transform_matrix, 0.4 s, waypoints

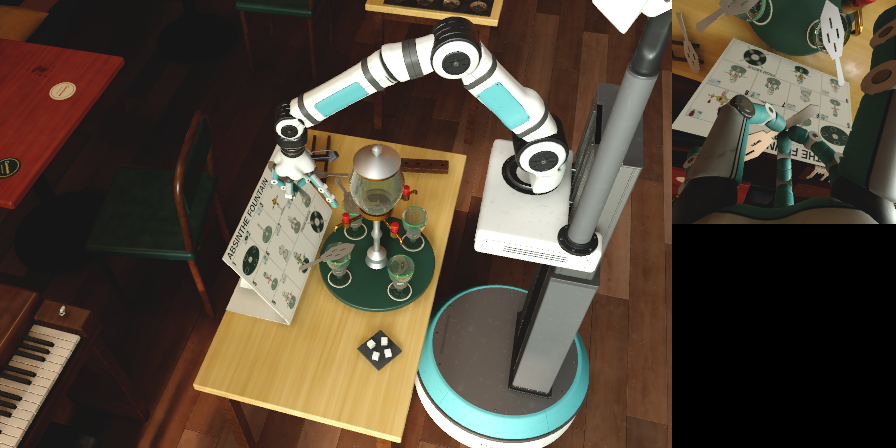R 639 132 313, 4 -3 -100, 58 81 0, 8, tips 0 -11 132, 112 -36 129, 7 10 132, -7 10 132, -111 -36 130. Base. Camera 169 1205 1609, 20 -59 -78, -96 -27 -5
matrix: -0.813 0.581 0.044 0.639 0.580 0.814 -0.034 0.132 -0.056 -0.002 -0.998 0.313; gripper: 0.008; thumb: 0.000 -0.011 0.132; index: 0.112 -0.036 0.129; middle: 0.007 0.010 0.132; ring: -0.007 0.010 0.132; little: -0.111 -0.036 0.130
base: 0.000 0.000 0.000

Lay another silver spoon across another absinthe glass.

matrix: -0.823 0.566 0.037 0.585 0.566 0.824 -0.031 0.231 -0.048 -0.005 -0.999 0.288; gripper: 0.000; thumb: 0.000 -0.009 0.129; middle: 0.006 0.008 0.130; ring: -0.006 0.008 0.130; little: -0.112 -0.036 0.129
